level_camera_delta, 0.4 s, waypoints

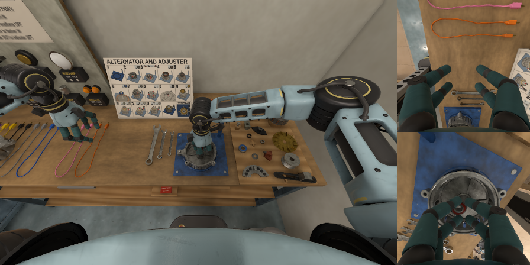R 9 517 284, 0 100 0, 38 0 -92, 4, tips 21 -11 131, 19 10 130, -19 10 130, -19 -10 130. L -414 421 299, 0 100 0, -1 0 100, 44, tips 19 30 131, 19 -30 131, -19 -30 131, -19 30 131. Base. Head 0 54. Camera 579, 0 81 58, 100 0 0

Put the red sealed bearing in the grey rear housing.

R501503501500500500499t498501499i500500500m500500500r500501500 L500500500i500500500m500500500r500500500 B500500500 E500500
